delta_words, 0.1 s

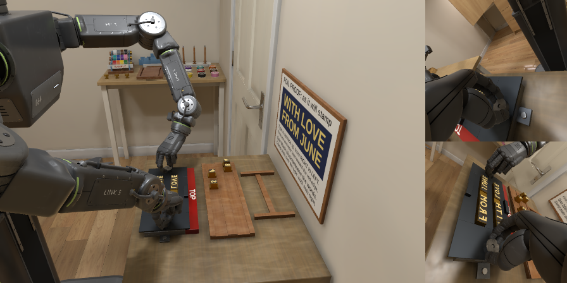R -119 522 564, 0 100 2, 36 -2 93, 18, tips 12 24 104, 20 55 105, 5 54 105, -8 36 47, -18 35 43. L -143 520 805, -2 100 -4, 59 4 81, 18, tips 15 -24 104, 20 -53 105, 6 -55 105, -8 -36 47, -18 -35 43. Base. Camera 555, 0 47 88, 100 0 0

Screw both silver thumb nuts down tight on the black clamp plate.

R left 1 down 1 away 2 cw 24 close 15t505523491i497486495m500489495r500499501l500500500 L right 2 cw 32 close 15t498476491i498508497m499509496r500500500l500501500
